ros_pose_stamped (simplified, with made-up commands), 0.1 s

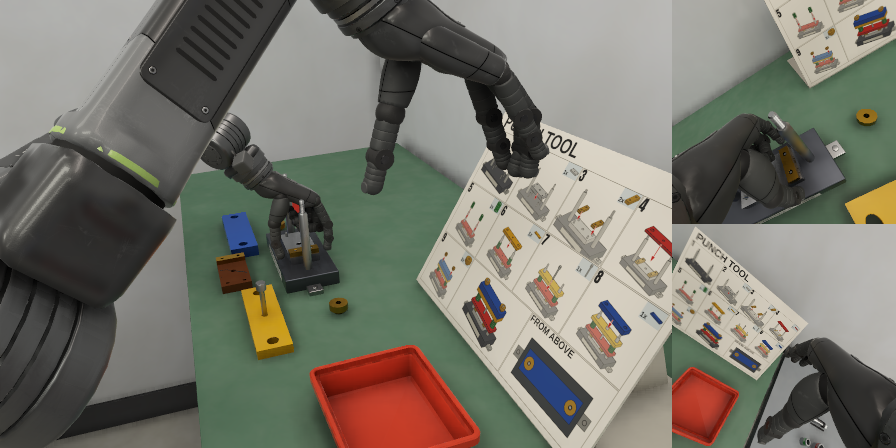R 614 -248 328, 0 0 -100, 100 0 0, 96, tips 15 -12 123, 21 106 124, 4 106 125, -13 107 122, -28 104 102. L 583 230 48, 0 -17 -99, -100 1 0, 45, tips 15 -6 124, 15 -87 125, 6 -44 74, -10 -41 64, -21 -39 58. Base. Camera 420 -660 483, 22 89 -40, 96 -27 -7
right_pose: {position: {x: 0.6142, y: -0.2485, z: 0.3276}, orientation: {x: -0.707, y: -0.707, z: 0.001, w: 0.001}}
right_gripper: {position: 0.0960}
right_thumb: {thumb_x: 0.0150, thumb_y: -0.0120, thumb_z: 0.1231}
right_index: {index_x: 0.0211, index_y: 0.1057, index_z: 0.1242}
right_middle: {middle_x: 0.0040, middle_y: 0.1063, middle_z: 0.1253}
right_ring: {ring_x: -0.0125, ring_y: 0.1067, ring_z: 0.1216}
right_little: {little_x: -0.0281, little_y: 0.1044, little_z: 0.1022}
left_pose: {position: {x: 0.5831, y: 0.2303, z: 0.0485}, orientation: {x: 0.701, y: -0.708, z: 0.059, w: 0.058}}
left_gripper: {position: 0.0448}
left_thumb: {thumb_x: 0.0152, thumb_y: -0.0056, thumb_z: 0.1244}
left_index: {index_x: 0.0150, index_y: -0.0870, index_z: 0.1254}
left_middle: {middle_x: 0.0063, middle_y: -0.0437, middle_z: 0.0738}
left_ring: {ring_x: -0.0100, ring_y: -0.0412, ring_z: 0.0641}
left_little: {little_x: -0.0212, little_y: -0.0388, little_z: 0.0579}
base: {forward: 0.0000, left: 0.0000, turn_left: 0.000}

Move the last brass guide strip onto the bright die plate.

right_pose: {position: {x: 0.6143, y: -0.2486, z: 0.3275}, orientation: {x: -0.707, y: -0.707, z: 0.001, w: 0.001}}
left_pose: {position: {x: 0.5804, y: 0.2302, z: 0.0685}, orientation: {x: 0.701, y: -0.708, z: 0.060, w: 0.057}}
left_gripper: {position: 0.0447}
left_thumb: {thumb_x: 0.0146, thumb_y: -0.0058, thumb_z: 0.1244}
left_index: {index_x: 0.0151, index_y: -0.0864, index_z: 0.1253}
left_middle: {middle_x: 0.0063, middle_y: -0.0438, middle_z: 0.0741}
left_ring: {ring_x: -0.0100, ring_y: -0.0408, ring_z: 0.0649}
left_little: {little_x: -0.0207, little_y: -0.0389, little_z: 0.0589}
base: {forward: 0.0000, left: 0.0001, turn_left: 0.000}
